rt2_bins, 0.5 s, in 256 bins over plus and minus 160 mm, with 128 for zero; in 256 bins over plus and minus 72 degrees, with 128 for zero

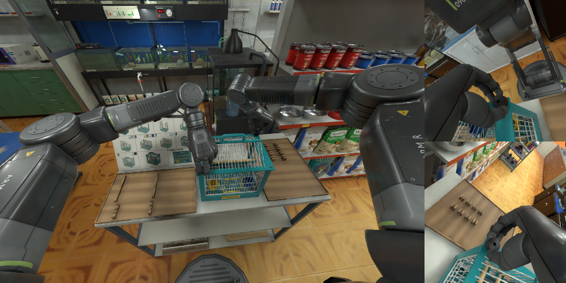R 533 -239 244, -1 0 -100, 8 -100 0, 16, tips 11 31 124, 24 60 125, 6 64 125, -10 43 56, -22 42 51. L 362 8 244, 0 0 -100, 96 29 0, 16, tips 20 -31 125, 24 -63 125, 6 -61 125, -10 -43 56, -22 -42 51. Base. Head -5 43. Camera 77 -8 628, 73 -6 -69, -9 -100 0

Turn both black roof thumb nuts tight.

0 128 128 128 128 128 128 188 122 113 131 129 138 130 128 138 130 128 128 129 128 128 128 128 128 128 128 128 128 189 131 142 131 129 119 130 128 120 130 128 128 129 128 128 128 128 128 128 128 128
